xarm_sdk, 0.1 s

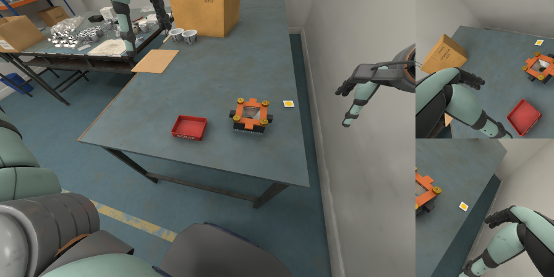R 530 -141 221, 0 0 -100, 100 0 0, 81, tips 13 -10 103, 18 89 104, 3 90 105. L 426 229 382, 0 0 -100, -100 0 0, 81, tips 13 10 103, 18 -89 104, 3 -90 105. Base. Camera 214 32 464, 49 29 -82, 36 -92 -11
right.set_servo_cartesian([529.6, -140.5, 221.2, -179.8, 0.1, 90.0])
right.set_gripper_position(850)
right.move_thumb(12.6, -10.3, 103.3)
right.move_index(17.8, 89.0, 104.3)
right.move_middle(3.4, 89.6, 105.3)
left.set_servo_cartesian([426.3, 228.9, 381.5, 179.8, -0.1, -89.9])
left.set_gripper_position(850)
left.move_thumb(12.7, 10.3, 103.3)
left.move_index(17.8, -89.0, 104.3)
left.move_middle(3.4, -89.5, 105.2)
base.move(0.0, 0.0, 0.0)

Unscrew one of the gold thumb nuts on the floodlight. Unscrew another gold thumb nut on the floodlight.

right.set_servo_cartesian([528.7, -140.8, 221.8, -179.8, 0.0, 90.0])
left.set_servo_cartesian([425.2, 228.5, 382.0, 179.8, 0.0, -89.9])
base.move(32.5, 42.4, 0.0)
